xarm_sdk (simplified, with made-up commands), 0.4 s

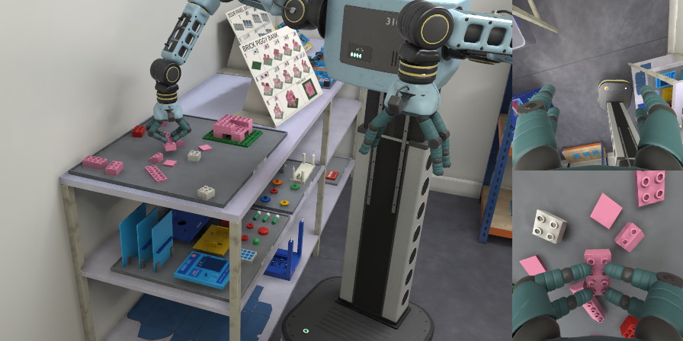R 265 -568 42, 0 0 -100, 79 -62 0, 13, tips 19 -14 109, 19 15 109, -19 16 108, -19 -14 108. L 505 235 328, 0 0 -100, 0 -100 0, 112, tips 19 66 131, 19 -66 131, -19 -66 131, -19 66 131. Base. Camera 1358 523 728, -73 -51 -45, -58 81 2
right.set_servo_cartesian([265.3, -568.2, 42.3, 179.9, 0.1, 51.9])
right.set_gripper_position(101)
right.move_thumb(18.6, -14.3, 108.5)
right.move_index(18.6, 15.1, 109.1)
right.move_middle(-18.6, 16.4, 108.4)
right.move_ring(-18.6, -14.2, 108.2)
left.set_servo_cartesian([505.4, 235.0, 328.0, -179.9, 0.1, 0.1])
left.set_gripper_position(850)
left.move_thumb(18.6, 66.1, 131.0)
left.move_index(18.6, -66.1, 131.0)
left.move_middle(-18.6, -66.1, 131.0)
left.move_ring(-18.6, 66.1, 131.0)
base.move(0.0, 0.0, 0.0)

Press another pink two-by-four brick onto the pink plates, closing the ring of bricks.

right.set_servo_cartesian([213.4, -541.6, 91.2, 180.4, 0.0, 86.8])
right.set_gripper_position(0)
right.move_thumb(18.6, -8.3, 103.6)
right.move_index(18.6, 3.7, 100.7)
right.move_middle(-18.6, 5.2, 101.4)
right.move_ring(-18.6, -3.3, 101.4)
left.set_servo_cartesian([504.9, 235.7, 328.1, -180.0, 0.1, 0.1])
base.move(-0.2, -0.1, 0.0)
